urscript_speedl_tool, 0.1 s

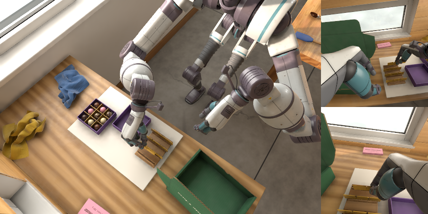R -77 945 305, 28 91 -31, -75 1 -66, 0, tips 21 46 153, 25 62 154, 9 54 82. L 157 806 354, -38 91 19, 44 0 90, 18, tips 21 -31 153, 23 -84 155, 9 -54 93. Base. Camera 1038, 0 89 46, 100 0 0

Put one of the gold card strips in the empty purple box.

speedl(in_tool([-0.163, -0.093, -0.112, 0.00, 0.00, -0.06]), a=5) # right
rq_move(254) # right
set_thumb([0.000, 0.000, 0.000]) # right
set_index([0.000, 0.000, 0.000]) # right
set_middle([0.000, 0.000, 0.000]) # right
speedl(in_tool([0.000, 0.000, 0.000, 0.00, 0.00, 0.00]), a=5) # left
rq_move(218) # left
set_thumb([0.000, 0.000, 0.000]) # left
set_index([0.000, 0.000, 0.000]) # left
set_middle([0.000, 0.000, 0.000]) # left
set_base([0.000, 0.000, 0.00])
